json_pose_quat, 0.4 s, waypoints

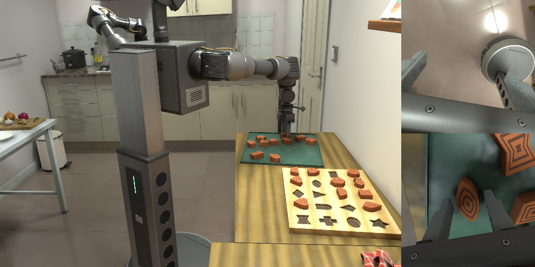R 622 -287 812, 0 0 -100, -64 -77 0, 44. L 371 517 1096, 0 0 -100, 0 -100 0, 110. Base. Camera -939 -1059 1433, 71 62 -34, 65 -76 -5
{"right": {"position": [0.622, -0.287, 0.812], "rotation": [0.001, 0.941, -0.339, 0.002], "gripper": 0.044}, "left": {"position": [0.371, 0.517, 1.096], "rotation": [0.000, 1.000, 0.000, 0.000], "gripper": 0.110}, "base": [0.000, 0.000, 0.000]}

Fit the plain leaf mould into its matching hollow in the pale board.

{"right": {"gripper": 0.019}}
